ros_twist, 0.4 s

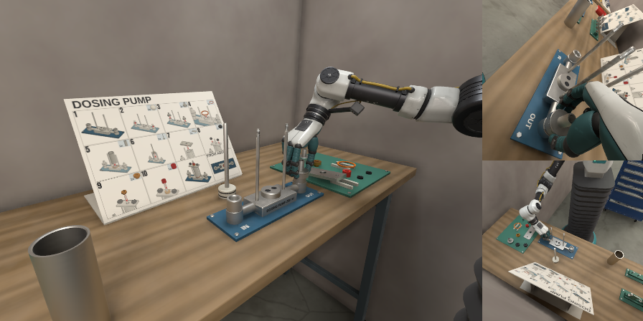R 443 -343 889, 0 0 -100, 47 89 0, 38, tips 15 19 125, 24 71 126, 6 72 125, -10 40 65, -21 39 59. Base. Camera 305 280 1133, 43 -84 -33, -89 -45 -1

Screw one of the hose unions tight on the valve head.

twist: {linear: {x: -0.001, y: 0.001, z: 0.000}, angular: {x: -0.01, y: 0.00, z: -1.63}}
gripper: {position: 0.021}
thumb: {thumb_x: 0.003, thumb_y: 0.024, thumb_z: -0.009}
index: {index_x: -0.001, index_y: -0.015, index_z: -0.005}
middle: {middle_x: -0.002, middle_y: -0.015, middle_z: -0.005}
ring: {ring_x: 0.000, ring_y: 0.000, ring_z: -0.007}
little: {little_x: 0.002, little_y: 0.001, little_z: -0.007}
cmd_vel: {linear: {x: 0.000, y: 0.000}, angular: {z: 0.000}}
